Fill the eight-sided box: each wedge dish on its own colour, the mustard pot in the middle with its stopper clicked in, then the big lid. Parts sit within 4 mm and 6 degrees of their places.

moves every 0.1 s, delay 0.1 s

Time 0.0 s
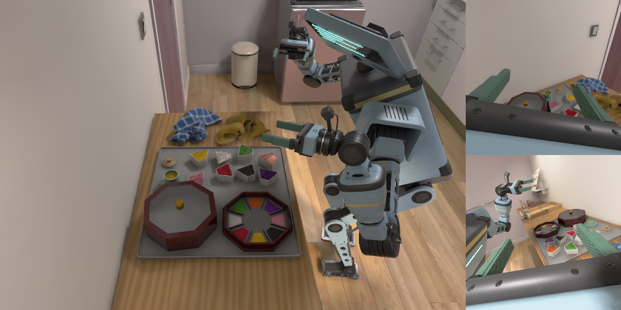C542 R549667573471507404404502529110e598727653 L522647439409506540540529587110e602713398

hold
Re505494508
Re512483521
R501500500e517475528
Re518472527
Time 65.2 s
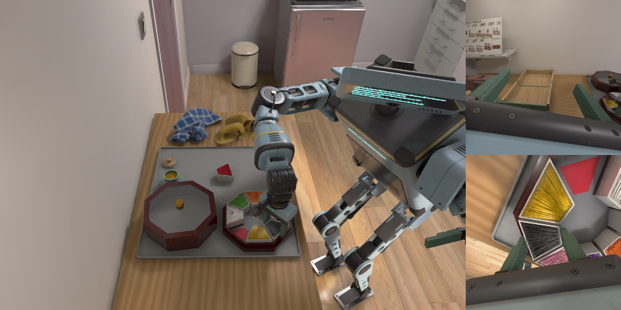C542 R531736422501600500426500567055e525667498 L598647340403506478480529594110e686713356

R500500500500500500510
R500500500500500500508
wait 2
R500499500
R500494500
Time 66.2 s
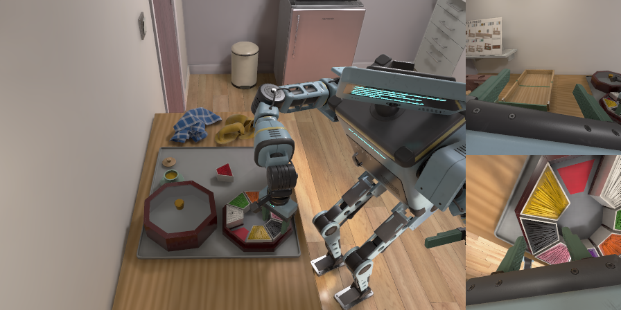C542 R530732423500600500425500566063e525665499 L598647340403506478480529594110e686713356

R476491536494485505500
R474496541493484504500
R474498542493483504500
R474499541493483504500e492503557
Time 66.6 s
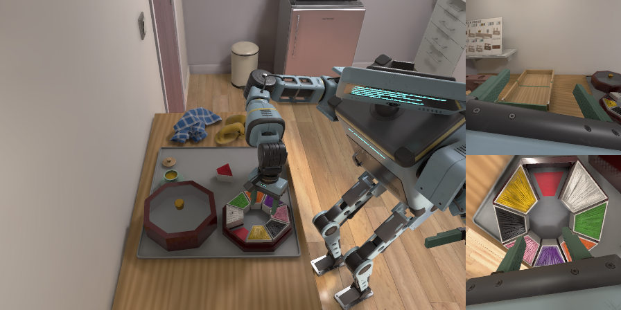C542 R520727437495599490413501550063e518662519 L598647340403506478480529594110e686713356

R474499541493483504500e496506558
R474500541492483503500e500509559
R475501542492483502500
R475502542492483501500
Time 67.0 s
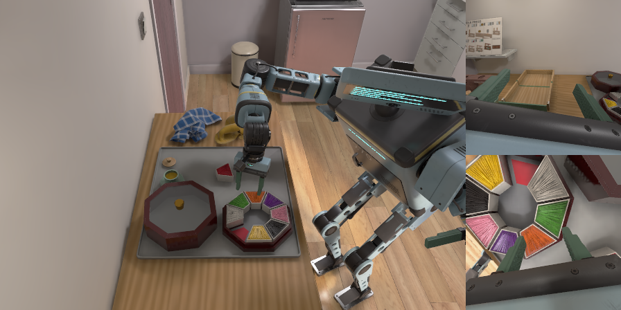C542 R509726454494597477404500526063e515665544 L598647340403506478480529594110e686713356

R475503541492483501500
R475505541491483501500
R476505541491483501500
R477506541492483500500e514514534
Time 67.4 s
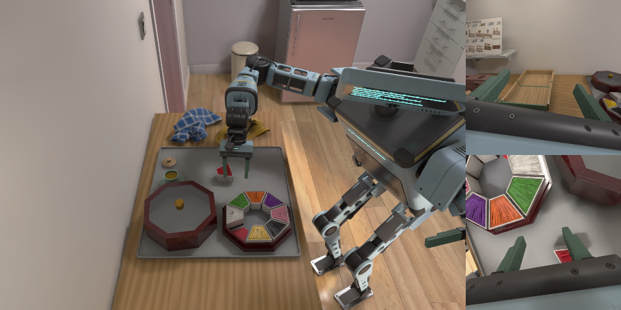C542 R498728472500593464400501501063e519672566 L598647341403506478480529594110e686713356

R478507539492484499500e513510527
R483506530494487499500
R488504520496491500500
R494502510498495500500
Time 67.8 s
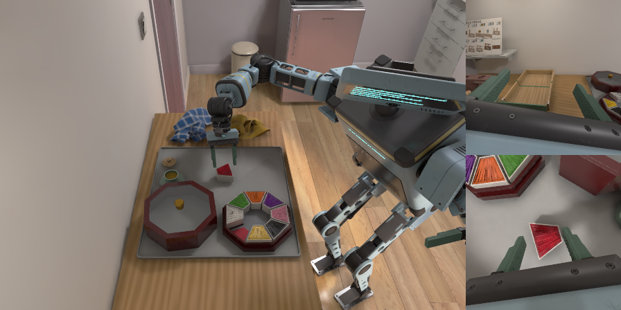C542 R488730488510588454402501480063e524677578 L598647341403506478480529594110e686713356

hold
hold
hold
R501505496500499500500
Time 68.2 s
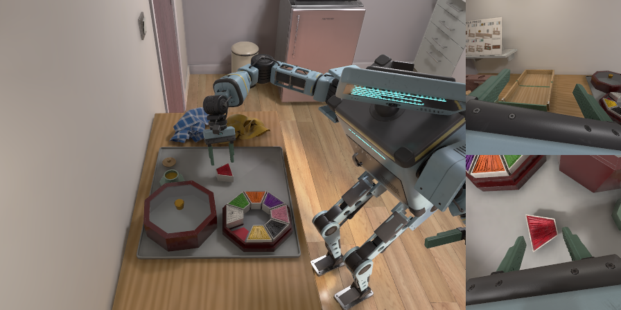C542 R487731491512587453403500475063e524678580 L598647341403506478480529594110e686713356

R502510494
R503515492500499500500
R503516492
R502512493
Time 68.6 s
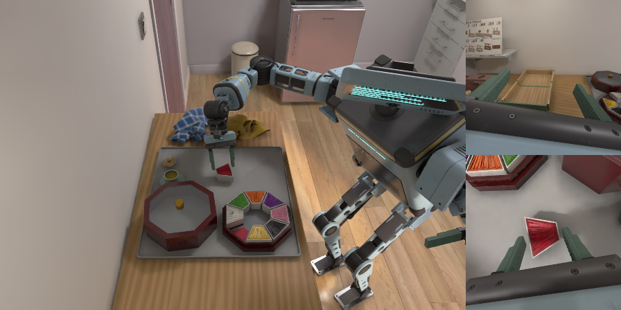C542 R488736488513587453403500474063e524680578 L598647341403506478480529594110e686713356

R501507496
R500503498
hold
R500500500
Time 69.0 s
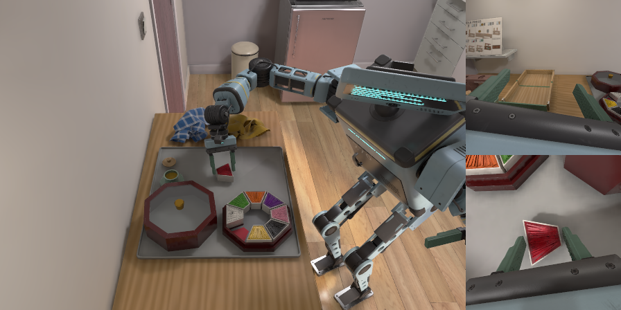C542 R488738486513587453403500474063e523681577 L598647341403506478480529594110e686713356

R500500500500500500488
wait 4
R500500500500500500495
hold
hold
R500494500
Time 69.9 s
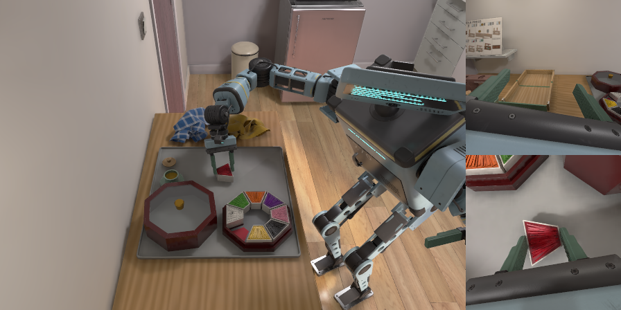C542 R488738486513587453403500474055e523681577 L598647341403506478480529594110e686713356

R500488499500501500500
R501484494500506500500
R502484490500511500500
R502487485500515500500
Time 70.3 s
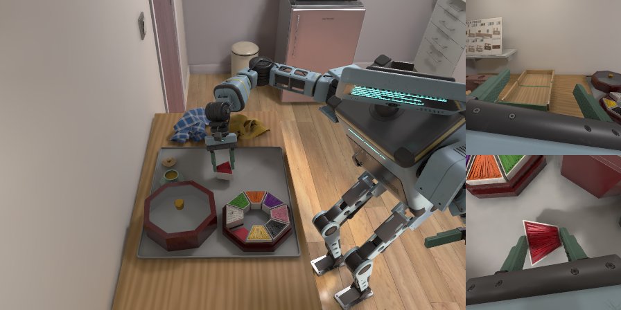C542 R489734485510587453402500480055e523680577 L598647341403506478480529594110e686713356

R502491482500517500500
R503494482500519500500e497492494
R502494482499519500500e497490493
R502494482499519500500
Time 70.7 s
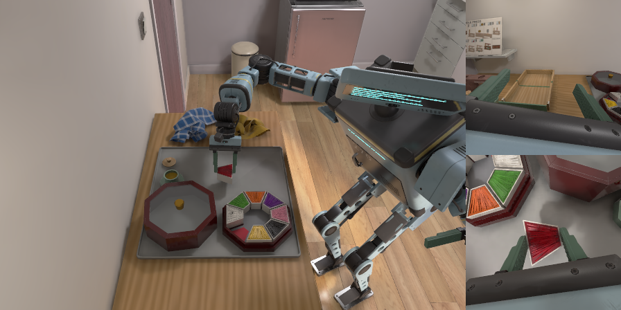C542 R490730477498588452400500505055e522677575 L598647340403506478480529594110e686713356

R502493482500519500500
R503494483500520500500
R503493483500520500500
R503494483500519500500
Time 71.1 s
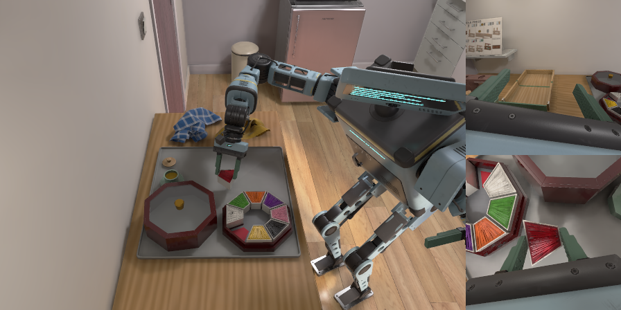C542 R491727470484587454406500533055e520673570 L598647340403506478480529594110e686713356

R503494483500519500500
R502494483500519500500
R503494483500520500500
R503496484500520500500e494491473
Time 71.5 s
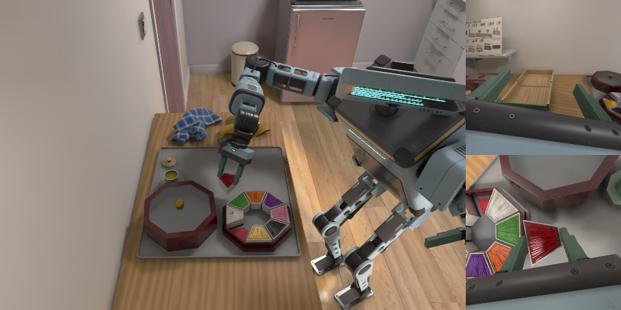C542 R492725463473588460416500555055e518670562 L598647341403506477480529594110e686713356

R503498484499519500500e495491472
R503499484499519500500e496491471
R504500484500519500500e496495469
R504499484500519500500e497496469
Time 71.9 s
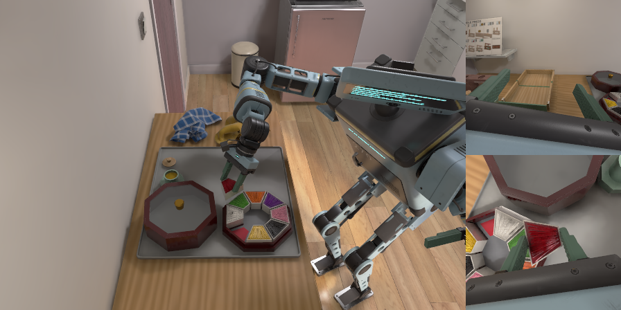C542 R493725456463588469436500577055e516666550 L598647341403506478480529594110e686713356

R504499484500519500500e498497468
R503500485500519500500e500495466
R504499484500519500500e501496467
R504499484500519500500e502499466
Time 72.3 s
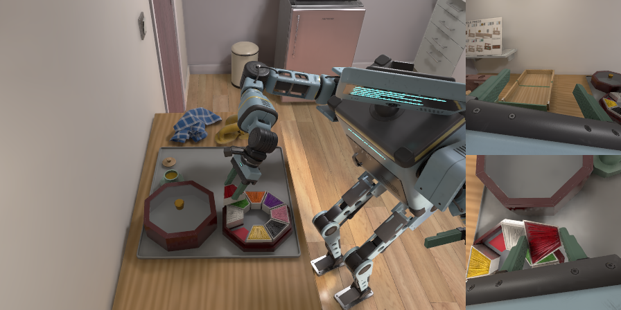C542 R495725450456588482460499592055e515665536 L598647341403506477480529594110e686713356

R505500484500519500500e504498466
R505500484499519501500
R505499485499519501500
R505499484500519500500
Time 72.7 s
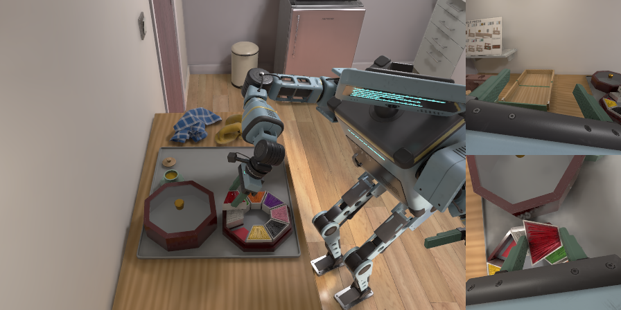C542 R497724442451587496491499600055e517664522 L598647340403506477480529594110e686713355

R505500484500519500500
R505500484500519500500
R505500485500519500500
R506500485500519500500
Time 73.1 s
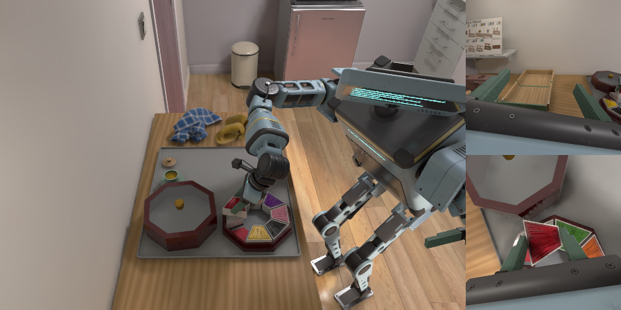C542 R499724436452587509516499599055e521665508 L598647340403506477480529594110e686713355

R506500484500519501500
R506500484500519500500
R506501484500519500500
R506501484500518501500
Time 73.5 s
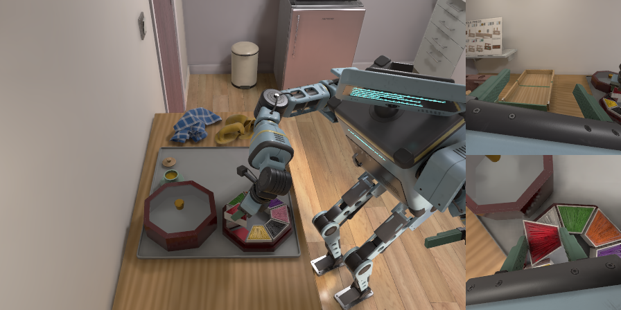C542 R502725429457587524547499588055e527668494 L598647340403506477480529594110e686713355

R506501485500517501500
R504501488500514500500
R503501492500510500500
R502500496
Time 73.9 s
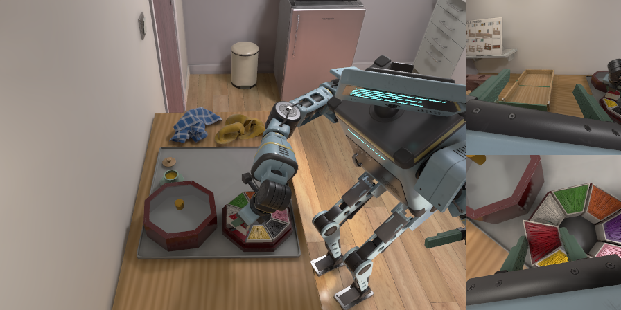C542 R504725423464587534566498575055e536671481 L598647340403506477480529594110e686713355

hold
hold
hold
R499504500
R499509500
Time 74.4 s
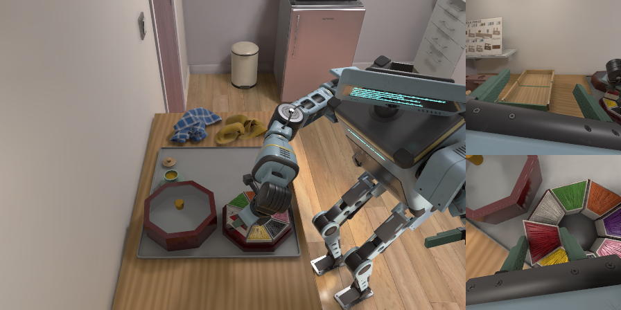C542 R504725422464587534568499574055e538672479 L598647341403506478480529594110e686713355

R500512500
R500513499
R499512498
R498510498
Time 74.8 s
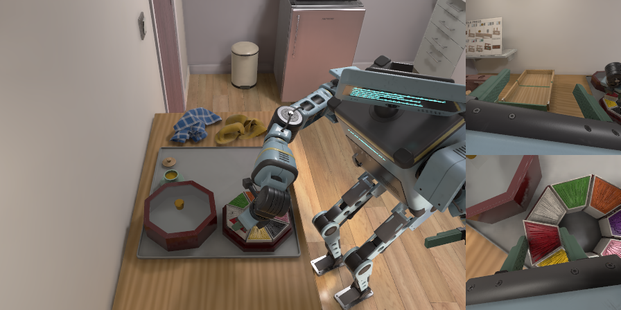C542 R504730422464587534568499574055e538675479 L598647341403506478480529594110e686713355

R499508499
R499507499
R499506499
R500504499
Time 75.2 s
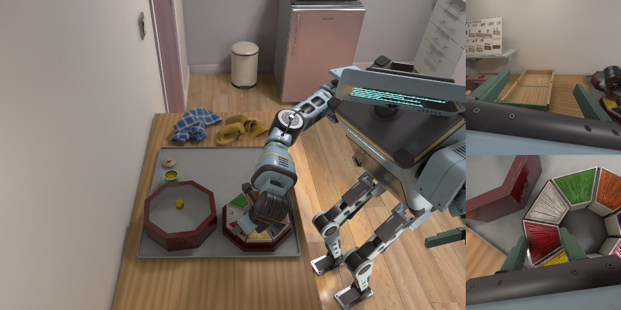C542 R504734422464587535568499574055e539677478 L598647341403506478480529594110e686713355

R500502499
hold
R499500500
hold
R499500500500500500510
R499500500500500500508
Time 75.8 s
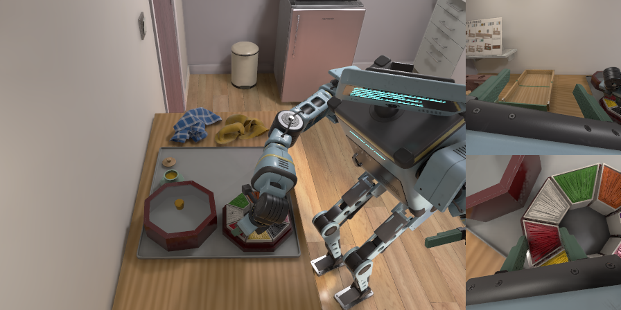C542 R504735422464587534568499574055e539678478 L598647341403506478480529594110e686713355

hold
hold
R500499500
R500494500
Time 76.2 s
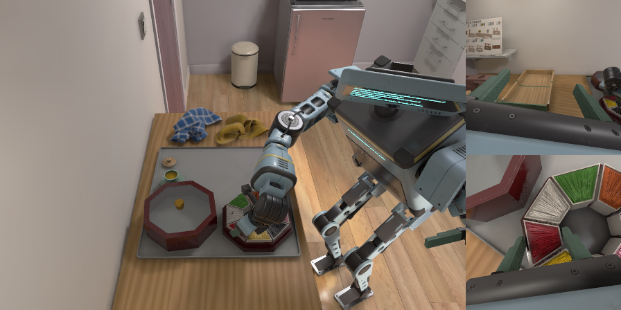C542 R504735422464587534568499574063e539678478 L598647341403506478480529594110e686713355

R499487501
R493481507500497500500
R485479514500492500500
R475483524500487501500
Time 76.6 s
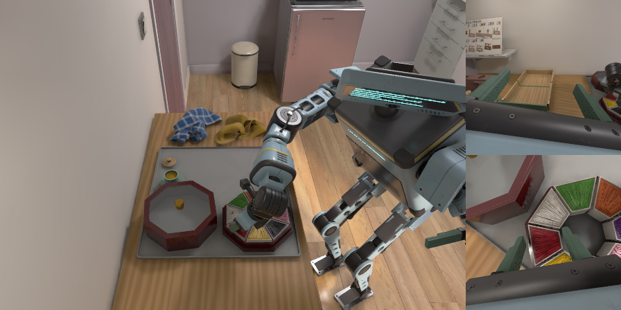C542 R501729423463587533565499576063e537675480 L598647340403506478480529594110e686713355

R468489531500483501504
R464493535501481500500
R464496535501480500500
R465498534500481501500
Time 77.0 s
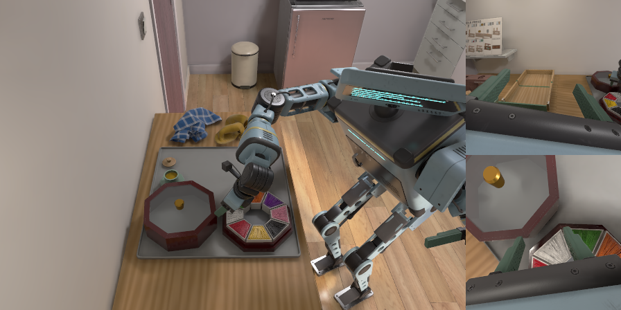C542 R487725436455586523544499590067e525668497 L598647341403506478480529594110e686713355

R465499534500481501500
R464499534500481501500
R465500534501481500500
R465500534500480500500
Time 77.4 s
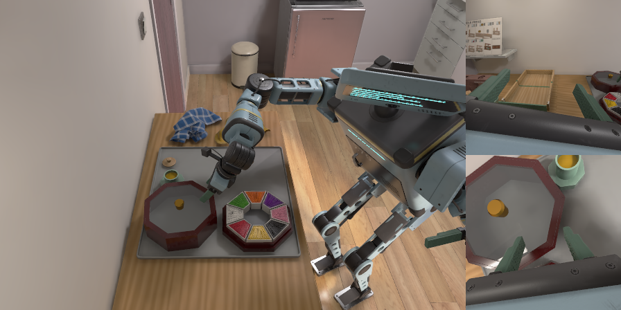C542 R472724451449586509517499599067e517667518 L598647341403506478480529594110e686713355

R465500534500480501500
R465500534500481501500
R466501533500481501500
R466504533500481501500
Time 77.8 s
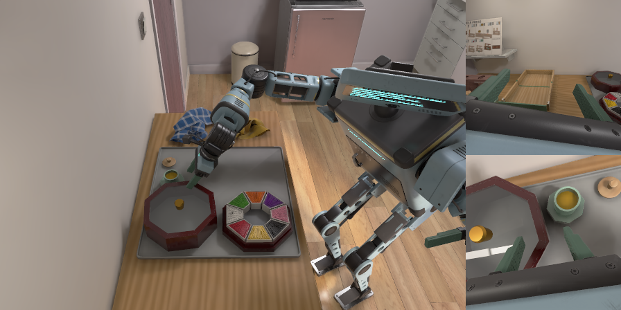C542 R457724465448586495488499599067e514669537 L598647341403506478480529594110e686713355

R468507532500482501500
R475509525500485501500e502506521
R483508517500490501500
R492505507
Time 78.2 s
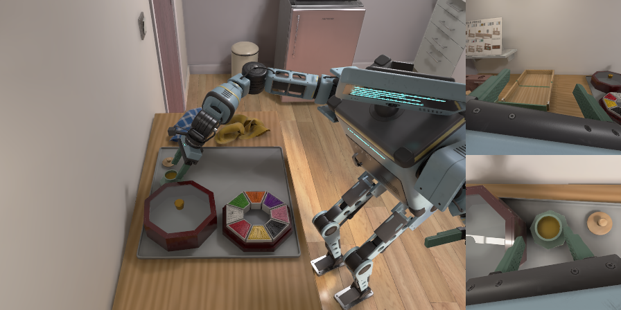C542 R445727476450585483466499594067e515672550 L598647341403506478480529594110e686713356

R498503502500499500500
R500499499
hold
R500501500
R498505500
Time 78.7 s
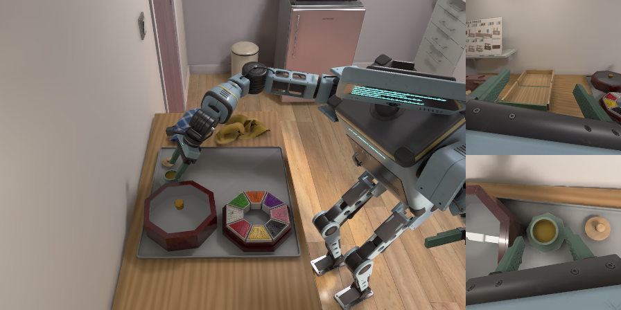C542 R443728478450585481462499593067e515673551 L598647341403506478480529594110e686713356

R495510499
R492514498
R491515497
R493511498
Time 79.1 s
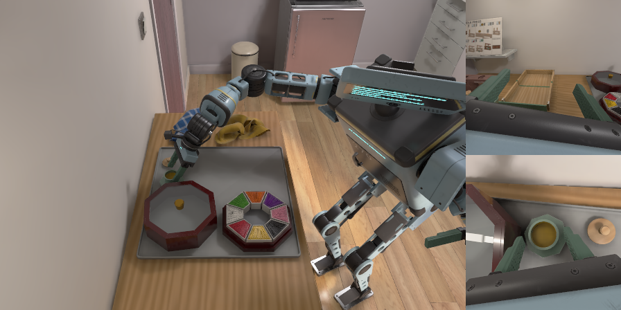C542 R441733477450585481462499593067e514675550 L598647341403506478480529594110e686713356

R496507498
hold
hold
hold
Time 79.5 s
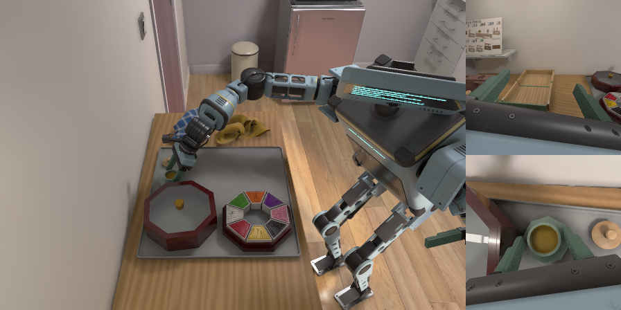C542 R439736476450585481462499593067e514677547 L598647341403506478480529594110e686713356

R500500501500500500481
hold
hold
hold
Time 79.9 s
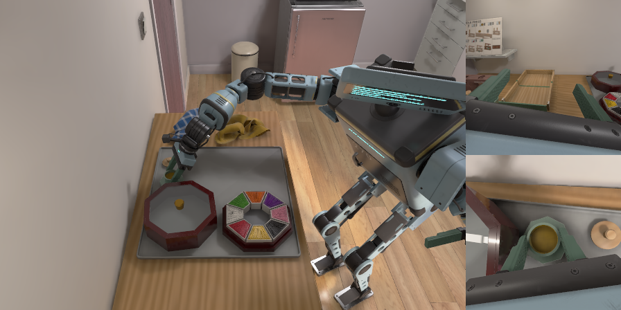C542 R439735477450585481462499593053e514677547 L598647341403506478480529594110e686713356

hold
R500500500500500500494
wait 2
R500493500
R500485500
R500473500
R501466499
R503464498
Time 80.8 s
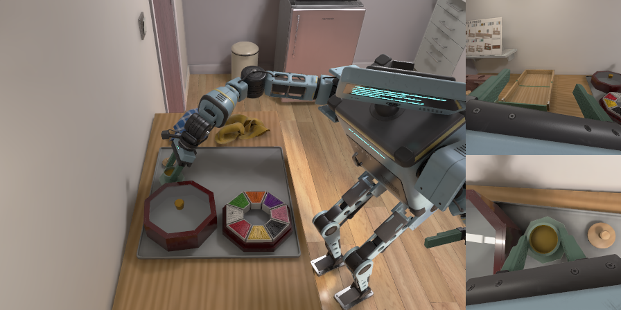C542 R439730477450585481462499593053e514675548 L598647341403506478480529594110e686713356

R508468495500499500500
R521476487500497500500
R534486480500495500500e502488504
R543494474500494500500e502490503
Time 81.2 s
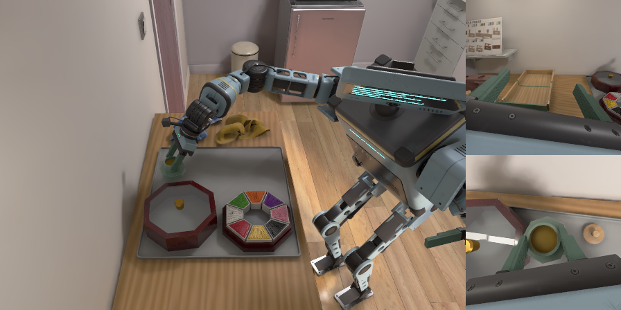C542 R443716474451585480460499592053e515669549 L598647341403506478480529594110e686713356

R547497472500494499500e502491501
R549500472500494499500
R549500472500494500500
R550502471500493499500
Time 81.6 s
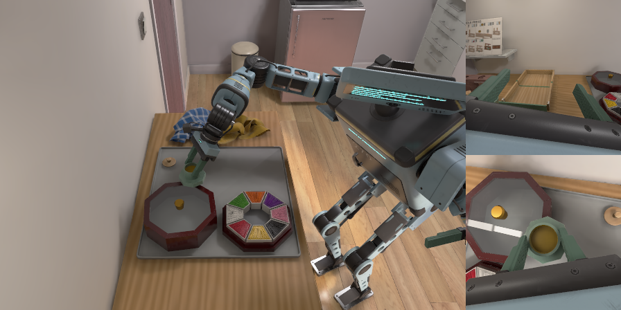C542 R463714463453585476453499588053e516665549 L598647340403506478480529594110e686713356

R549501470500493499500
R549501471500494500500
R549502471500494500500e500493481
R548505472500493500500e500495477
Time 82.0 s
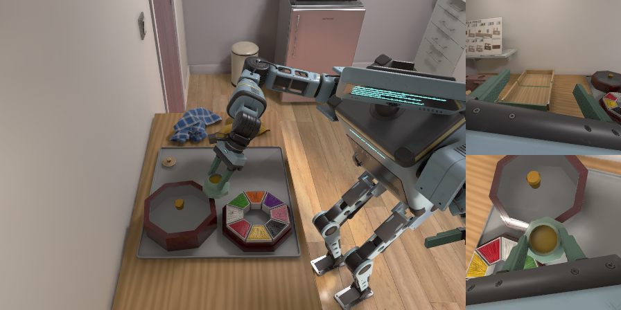C542 R485715451456585471444499583053e515664544 L598647340403506478480529594110e686713356

R547509473500493499500e500497477
R547512473500494499500
R544514474500495500500
R534512480500496500500
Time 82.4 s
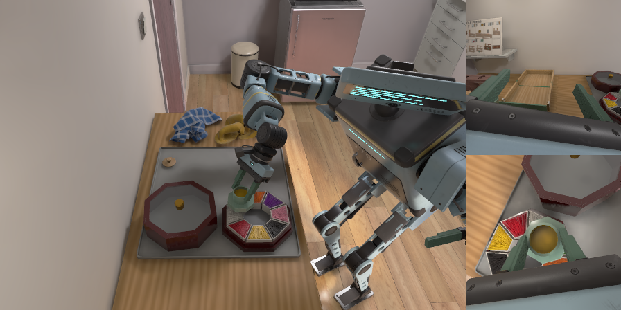C542 R506719440460585467437500577053e516662533 L598647341403506477480529594110e686713356

R523508487500496500500
R511503493
R504501498
hold
